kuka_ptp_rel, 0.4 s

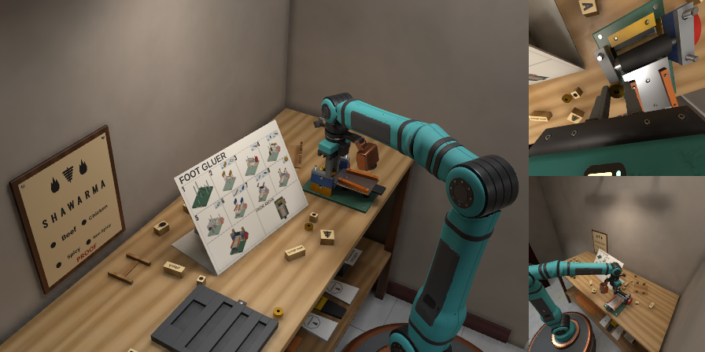R joints 32 -8 111 0 77 159, 492 -267 112, -1 0 -100, -20 -98 0, 24. Base. Camera -43 1081 1110, 41 -70 -58, -86 -51 2

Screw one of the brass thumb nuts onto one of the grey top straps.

PTP_REL {A1 0.00, A2 0.06, A3 -0.05, A4 -0.03, A5 0.04, A6 0.01}
GRIP(36.4)
